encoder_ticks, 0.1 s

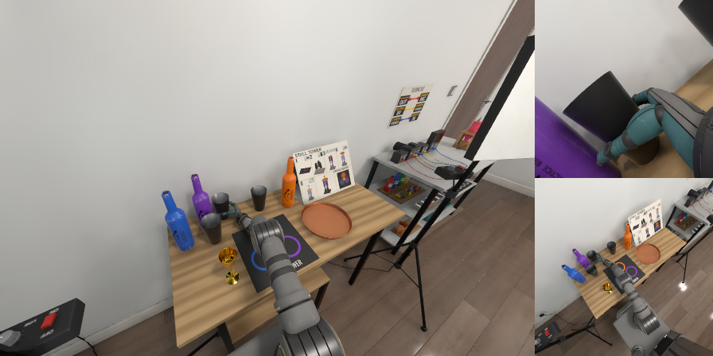R joints 8 76 -3 65 -35 -58 114, 725 12 59, 54 84 0, 84 -54 0, 81, tips 13 -10 103, 18 87 105, 3 88 105. Torso joints 455. Base. Camera 19 117 706, 73 -39 -56, -47 -88 0
2144,2911,2009,2793,1650,1385,3346,81,13,-10,103,18,87,105,3,88,105,455,0,0,2048

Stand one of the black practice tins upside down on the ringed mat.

2143,2911,2009,2793,1650,1384,3346,78,13,-7,105,18,82,105,3,85,105,455,0,0,2048
